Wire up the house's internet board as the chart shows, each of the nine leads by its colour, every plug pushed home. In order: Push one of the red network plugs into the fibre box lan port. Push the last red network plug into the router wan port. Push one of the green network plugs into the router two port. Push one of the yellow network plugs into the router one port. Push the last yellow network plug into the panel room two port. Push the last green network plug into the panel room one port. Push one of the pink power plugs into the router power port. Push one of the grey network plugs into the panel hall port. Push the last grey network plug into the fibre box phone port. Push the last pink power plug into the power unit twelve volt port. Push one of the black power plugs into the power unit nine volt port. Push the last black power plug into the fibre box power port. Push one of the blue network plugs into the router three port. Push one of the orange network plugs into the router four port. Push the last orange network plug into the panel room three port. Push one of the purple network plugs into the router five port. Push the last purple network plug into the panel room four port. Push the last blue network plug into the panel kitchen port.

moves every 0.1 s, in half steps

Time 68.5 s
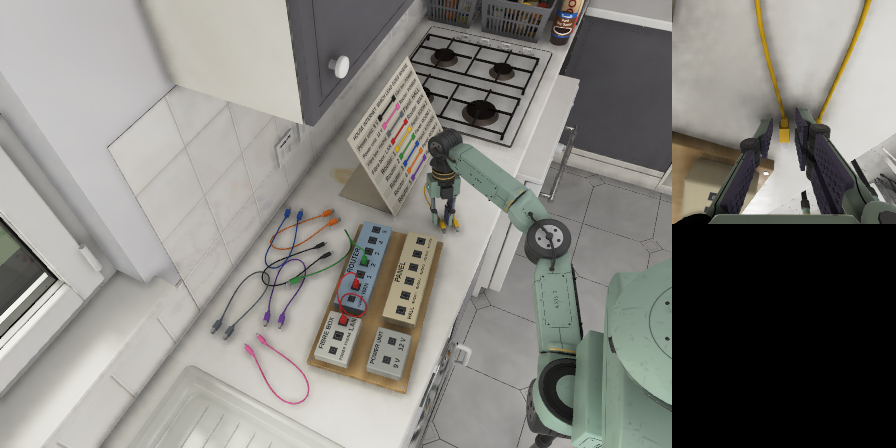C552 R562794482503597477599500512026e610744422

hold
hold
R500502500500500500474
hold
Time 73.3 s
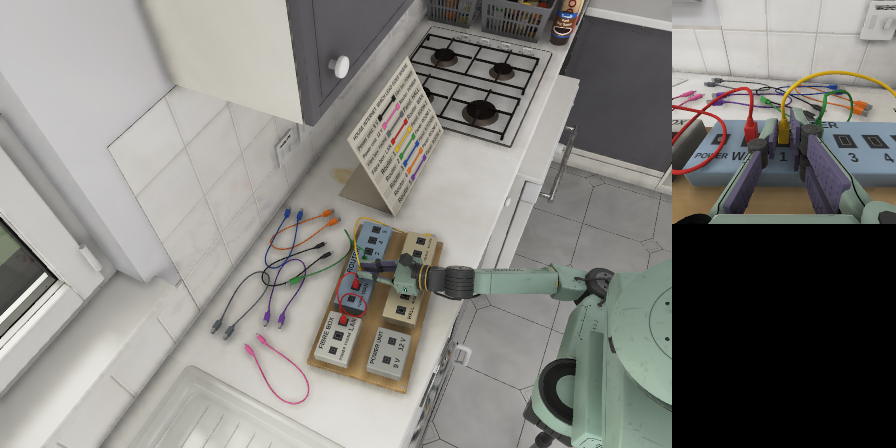C552 R504781430409525532533498595017e649784411

R500498500500500500500
hold
R503498499
R519494494500496496500e525460490
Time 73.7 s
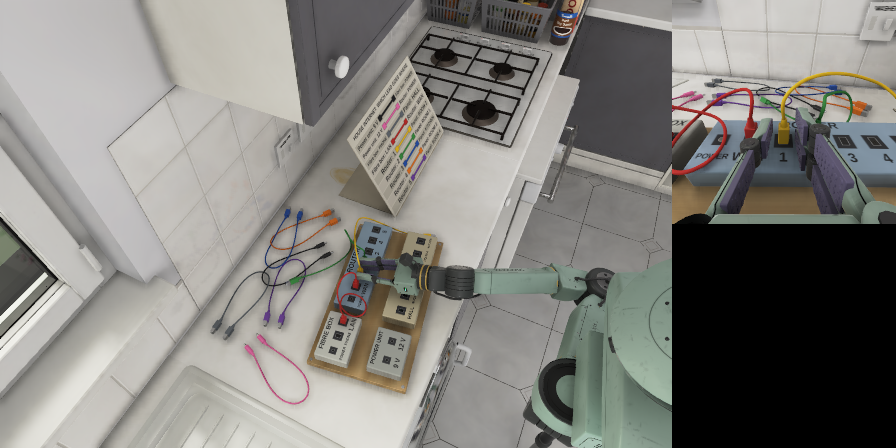C552 R505780430408525532532498595026e649784411

R540488491500494489500e544420478
R556482497502490477500e553382466
R562480506505484468500e546354455
R549482524509482459500e520376469
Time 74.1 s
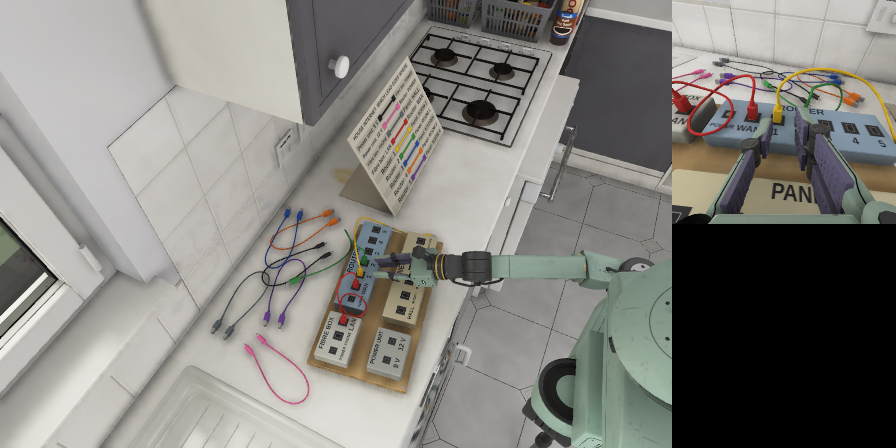C552 R517777430412540525523490597026e659762404

R533482538511480453500e484420496
R523488542510478450500e464450517
R525488554511472442500e440448529
R529484566515466431500e412436538
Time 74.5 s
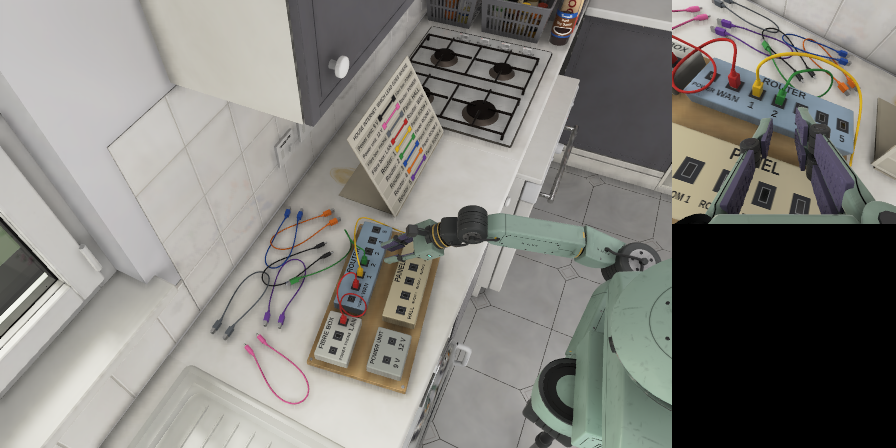C552 R523774441431570515499478598026e653748406

R529482572515462425500e390428538
R529482577516460421500e370452546
R534484574518460423500e369474543
R540488572518460428500e381474527
